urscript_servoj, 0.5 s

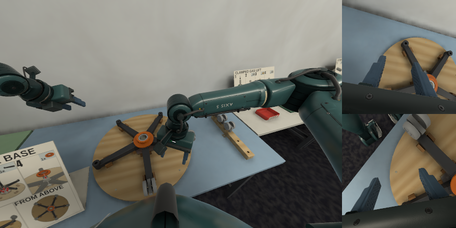R joints 97 22 -101 115 -82 76 -69, 334 -20 194, -9 6 -99, 35 94 2, 72. L joints 95 79 -86 113 73 -67 51, 512 379 307, 61 -1 -79, 19 -97 15, 48. Torso joints 424. Base. Camera 114 -3 582, 77 -3 -64, -4 -100 0
servoj([1.6948, 0.3875, -1.7581, 2.0051, -1.4305, 1.3344, -1.2000]) # right
rq_move(89) # right
servoj([1.6619, 1.3801, -1.4990, 1.9677, 1.2759, -1.1697, 0.8852]) # left
rq_move(143) # left
set_torso([0.424])
set_base([0.000, 0.000, 0.0000])

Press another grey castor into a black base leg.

servoj([1.6811, 0.5989, -1.7950, 1.9789, -1.3998, 1.2742, -1.0770]) # right
servoj([1.6645, 1.3789, -1.4975, 1.9674, 1.2774, -1.1741, 0.8851]) # left
set_torso([0.423])
